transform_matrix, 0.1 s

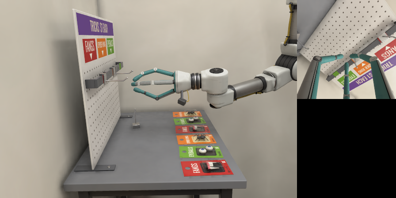R 603 -359 1025, 89 -45 -3, 16 24 96, 26, tips 0 -19 199, 17 10 199, -17 10 200. Base. Camera 808 487 1192, -28 -93 -25, -95 30 -5
matrix: 0.423 0.157 0.893 0.603 0.861 0.237 -0.450 -0.359 -0.282 0.959 -0.035 1.025; gripper: 0.026; thumb: 0.000 -0.019 0.199; index: 0.017 0.010 0.199; middle: -0.017 0.010 0.200
base: 0.000 0.000 0.000

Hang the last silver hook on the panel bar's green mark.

matrix: 0.392 0.341 0.854 0.615 0.790 0.350 -0.503 -0.365 -0.471 0.872 -0.132 0.998; middle: -0.017 0.010 0.199
